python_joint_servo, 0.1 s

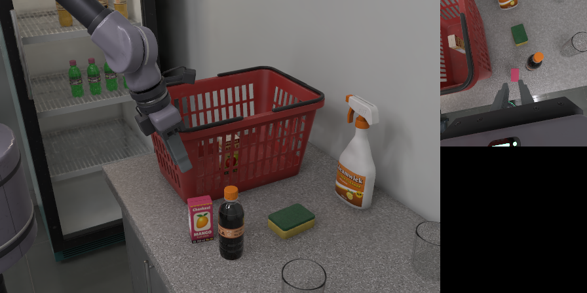R joints 87 34 98 10 43 -69, 110 -539 209, 22 -22 -95, -70 -71 0, 26. Torso joints 281. Camera -675 -883 696, 84 28 -47, 31 -95 -2
arm.servo_j([1.525, 0.585, 1.706, 0.166, 0.751, -1.212])
arm.gripper.move(0.026)
torso.move(0.281)

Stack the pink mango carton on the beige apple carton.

arm.servo_j([1.522, 0.589, 1.704, 0.167, 0.746, -1.205])
